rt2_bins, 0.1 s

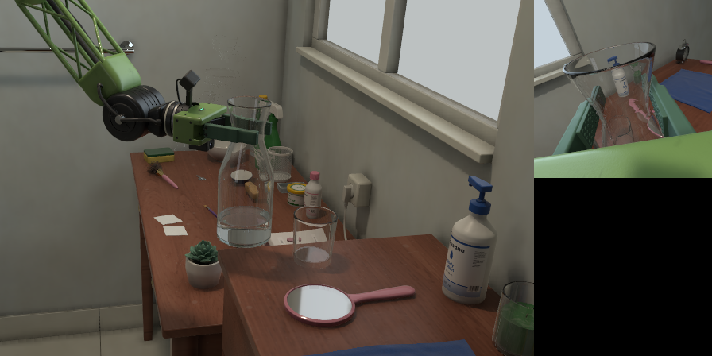R 1121 -218 437, 98 -20 0, -20 -98 2, 57. Base. Camera 1253 -1221 745, -11 93 -36, 99 14 6

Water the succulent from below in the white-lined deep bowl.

0 138 121 124 128 128 125 136 128 128 128
